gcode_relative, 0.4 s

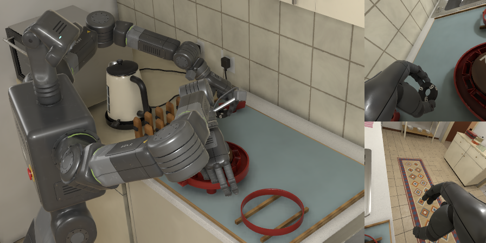R 329 -343 277, 26 -11 -96, -39 -92 0, 59, tips 15 10 125, 23 84 125, 6 83 126, -10 40 66, -22 39 59. L 552 155 141, -3 -7 -100, -88 48 -1, 36, tips 15 -20 124, 24 -71 125, 6 -72 125, -10 -41 57, -21 -41 52. Base. Camera -188 -1380 1186, 31 79 -53, 91 -40 -7

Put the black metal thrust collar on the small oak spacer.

T1 G91 G1 X0.1 Y-0.4 Z-0.1
T2 G91 G1 X-43.2 Y-57.5 Z61.1 A0.0 B0.0 C0.0 S21.6
T2 M100 (ring) -1.0 -0.7 -0.4
T2 M100 (little) -0.3 -0.8 -0.9
